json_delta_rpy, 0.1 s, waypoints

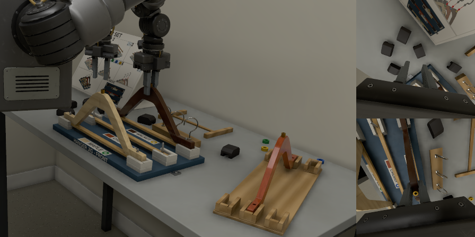R 459 113 989, 1 0 -100, 97 26 1, 16. L 401 431 962, 0 0 -100, 74 -67 0, 32. Base. Camera -139 -1176 1359, 46 83 -30, 89 -45 9

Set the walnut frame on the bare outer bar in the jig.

{"right": {"position": {"x": -0.1, "y": -0.7, "z": -3.2}, "rotation": {"roll": 0.0, "pitch": 0.2, "yaw": 0.0}, "grip": 0.34}, "left": {"position": {"x": 0.3, "y": 0.0, "z": -0.1}, "rotation": {"roll": -0.3, "pitch": 0.1, "yaw": 0.1}}, "base": {"forward": -1.0, "left": 0.0, "turn_left": 0.0}}
